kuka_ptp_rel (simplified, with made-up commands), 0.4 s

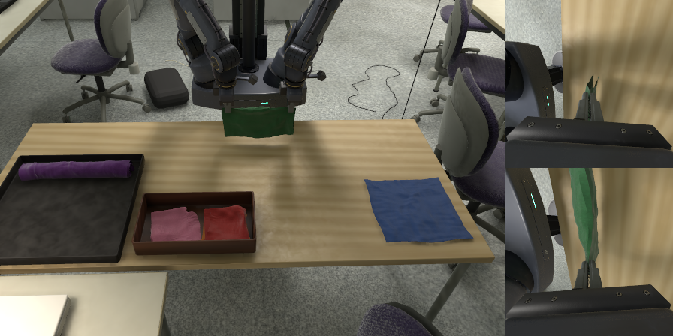R joints -23 30 1 113 -14 59 -54, 335 -81 158, -25 0 -97, 97 0 -25, 2. L joints -7 25 10 116 -22 61 -57, 334 140 158, -25 0 -97, 97 0 -25, 2. Torso joints 475. Base. Camera 1500 -36 927, -74 3 -67, 3 100 1

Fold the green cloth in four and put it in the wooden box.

R: GRIP(0.0)
L: PTP_REL {A1 0.04, A2 0.00, A3 -0.01, A4 0.00, A5 0.00, A6 -0.01, A7 -0.05}
L: GRIP(0.0)
SET_base({forward -0.2, left -115.9, turn_left 0.13})
